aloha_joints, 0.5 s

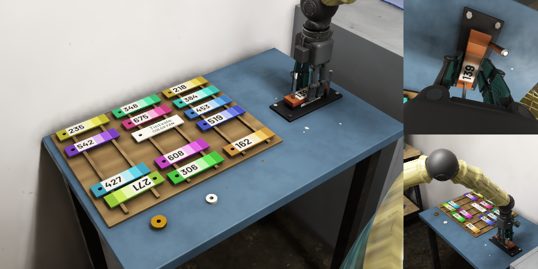R joints 136 58 -1 90 -56 -46 101, 645 -696 829, 0 1 -100, -98 21 0, 43. Torso joints 661. Base. Camera 133 187 1500, 55 -53 -64, -71 -70 -3
[2.372, 1.006, -0.011, 1.565, -0.985, -0.798, 1.763, 0.39, 0.661, 0.000, 0.000, 0.000]

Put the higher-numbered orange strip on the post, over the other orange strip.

[2.486, 0.996, -0.058, 1.591, -0.974, -0.859, 1.760, 0.39, 0.660, 0.000, 0.000, 0.000]
